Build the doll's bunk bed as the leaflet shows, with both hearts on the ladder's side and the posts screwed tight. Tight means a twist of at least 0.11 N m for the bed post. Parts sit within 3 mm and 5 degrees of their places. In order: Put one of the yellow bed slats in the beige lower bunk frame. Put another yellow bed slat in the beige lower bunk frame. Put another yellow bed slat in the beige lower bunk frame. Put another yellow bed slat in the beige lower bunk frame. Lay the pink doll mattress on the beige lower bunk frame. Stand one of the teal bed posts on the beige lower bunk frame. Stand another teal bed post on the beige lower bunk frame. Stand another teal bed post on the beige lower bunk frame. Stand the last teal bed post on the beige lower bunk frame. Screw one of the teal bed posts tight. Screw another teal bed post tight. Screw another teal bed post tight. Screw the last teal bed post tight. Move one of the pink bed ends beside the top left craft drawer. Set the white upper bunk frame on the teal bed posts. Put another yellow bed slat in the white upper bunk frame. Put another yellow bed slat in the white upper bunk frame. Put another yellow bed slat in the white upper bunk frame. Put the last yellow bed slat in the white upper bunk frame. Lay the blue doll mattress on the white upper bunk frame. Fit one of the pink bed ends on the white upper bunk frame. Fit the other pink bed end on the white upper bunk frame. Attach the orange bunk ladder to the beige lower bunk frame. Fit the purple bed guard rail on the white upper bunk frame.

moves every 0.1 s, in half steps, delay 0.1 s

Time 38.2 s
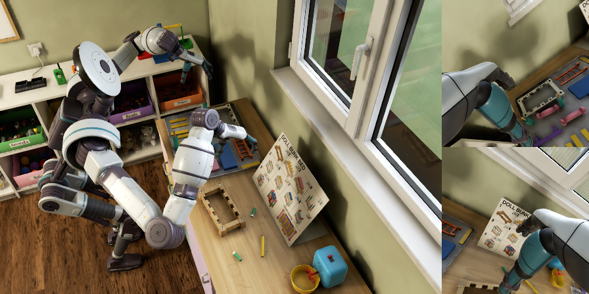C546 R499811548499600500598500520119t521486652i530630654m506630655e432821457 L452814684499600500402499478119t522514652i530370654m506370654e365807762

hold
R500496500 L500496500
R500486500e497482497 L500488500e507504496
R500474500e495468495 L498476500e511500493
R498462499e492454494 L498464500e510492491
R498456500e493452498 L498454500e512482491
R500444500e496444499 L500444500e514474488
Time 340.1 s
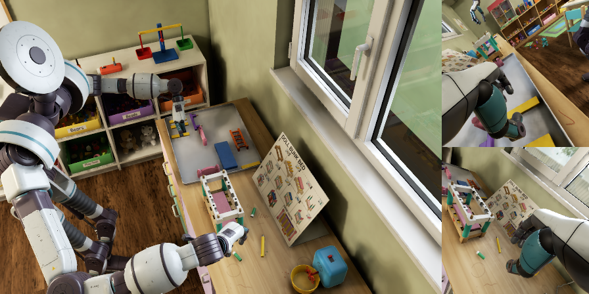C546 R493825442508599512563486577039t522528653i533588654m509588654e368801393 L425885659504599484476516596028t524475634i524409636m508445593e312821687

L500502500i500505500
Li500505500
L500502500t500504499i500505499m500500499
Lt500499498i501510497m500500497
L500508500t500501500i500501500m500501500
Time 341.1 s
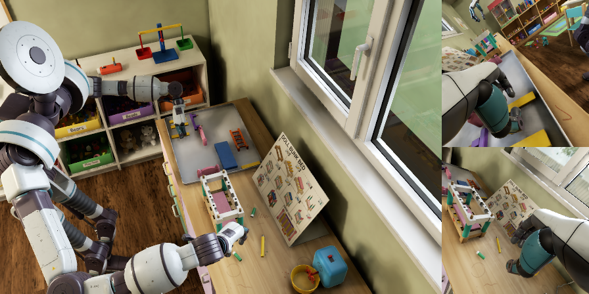C546 R493825442508599512563486577039t522528653i533588654m509588654e368801393 L425891659504599484476516596014t524466633i526418636m508445593e312823685

L500508500
hold
hold
Lt499498501i500503500
Lt500496501i501505500
hold
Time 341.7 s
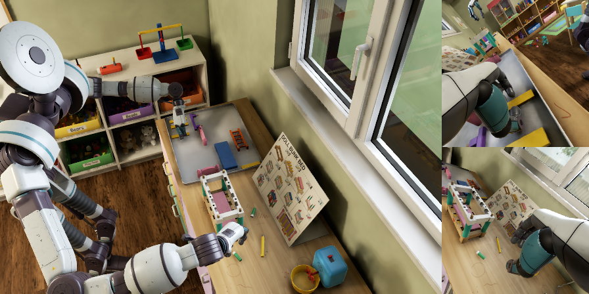C546 R492825442508599512563486577039t522528653i533588654m509588654e368801393 L425892660504599485475516596011t524464633i526419635m508445593e313823685

Li501505500
Li500505500
Lt500499500i500505500
Lt500502500i500501499
Lt500499499i500503498m500500497
Lt500497498i501505497m500501496
hold
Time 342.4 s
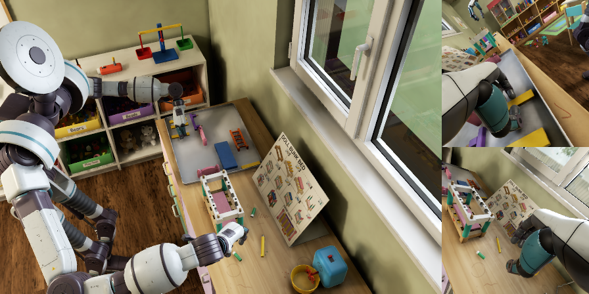C546 R493825442508599512563486577039t522528653i533588654m509588654e368801393 L425892659504599485476516596006t524462632i526424635m508445592e313823685

L500494498t500494498i501507497m500500496
L500478498m500500496
L505460486t501494499m500500496
L513452470m500500496
L523450443498498500500
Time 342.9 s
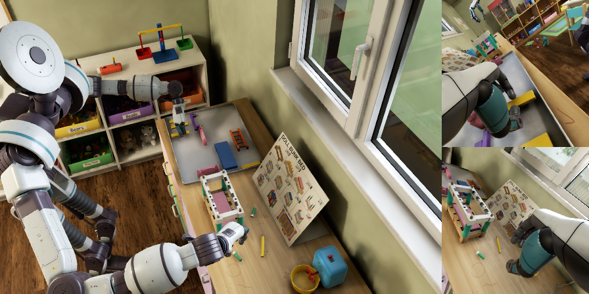C546 R493825442508599512563486577039t522528653i533588654m509588654e368801393 L426887658504599484475516596006t524462633i527425635m508446585e312822686

L533452422t501493497m501500496
L539456406498498499500
L543456399m500500497
L542458395m500499498
L545456396498500499500
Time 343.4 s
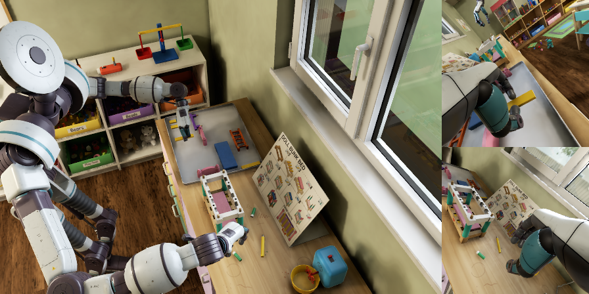C546 R493825442508599512563486577039t522528653i533588654m509588654e368801393 L435875637504599484474516595006t524462633i527425635m509446580e318824685

L545458396496498499500
L545458396
L544458395
L545456396496500499500
L545456396
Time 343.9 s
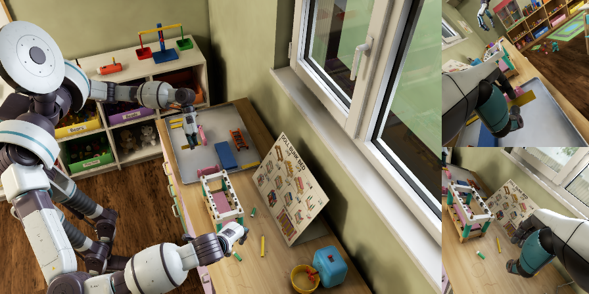C546 R493825442508599512563486577039t522528653i533588654m509588654e368800393 L446865611504598483473518595007t524462633i527425635m509445580e333829680

L543458397e569530452
L543458397498498499500
L542456395
L543456397497498497500
L543456397
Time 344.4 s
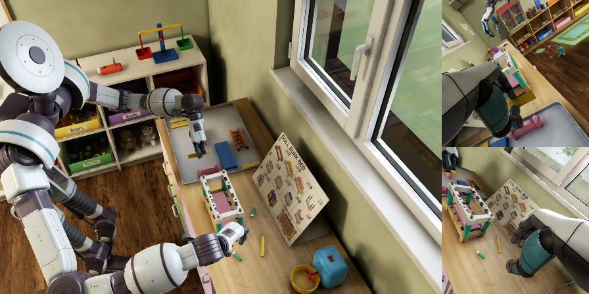C546 R493825442508599512563486577039t522528653i533588654m509588654e368800393 L457855585504598481473519594007t524462633i527425635m509445580e352835669

L543458397498500499500
L542458395496500499500
L542462395e574516424
L542468395498498499500
L542480393498498499500
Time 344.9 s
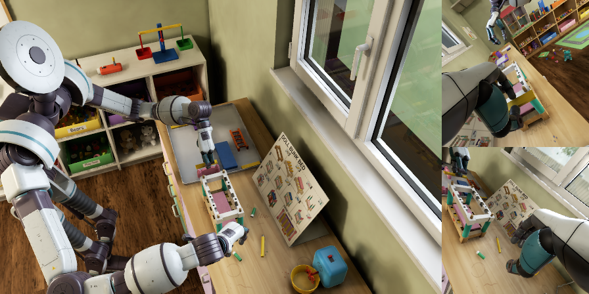C546 R493825442508599512563486577039t522528653i533588654m509588654e368800393 L468845559505598479473521594007t524462633i527425635m509445580e372838653

L544490393
L541504391
L543510391498498499500
L543514389
L543514389497498497500
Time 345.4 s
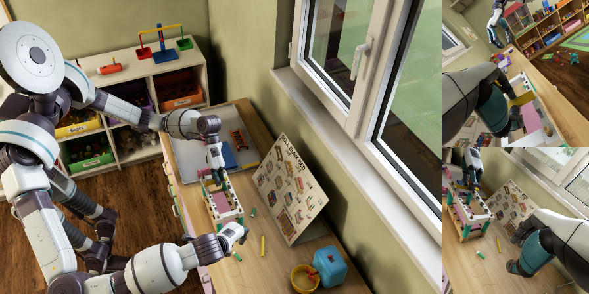C546 R493825442508599512563486577039t522528653i533588654m509588654e368800393 L479844532505598478471522593007t524462633i527425635m509445580e388840632

L540514395497498497500e534502411
L535518407
L528516427
L517514453
L509510477
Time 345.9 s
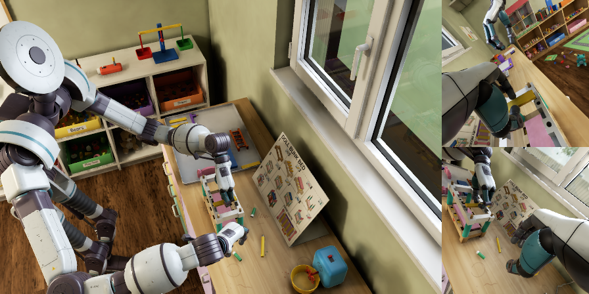C546 R493825441508599512563486577039t522528653i533588654m509588654e368800393 L488848509506597477471523593007t524462633i527425635m509445580e397839612

hold
hold
L500500502
hold
hold
hold
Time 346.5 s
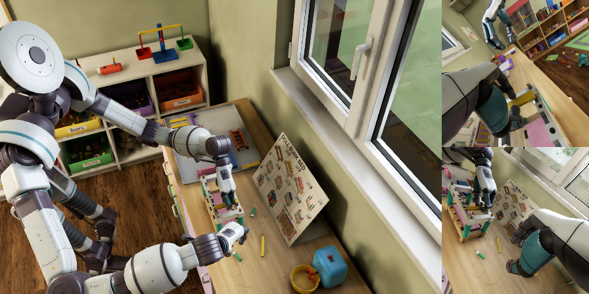C546 R493825442508599512563486577039t522528653i533588654m509588654e368800393 L489849508507597477471524593007t524462633i527425635m509445580e398839610

L500504500503500503500
L500508500506500507500
L502512500504500507500
L502514501497500505500
L500516502492500500500
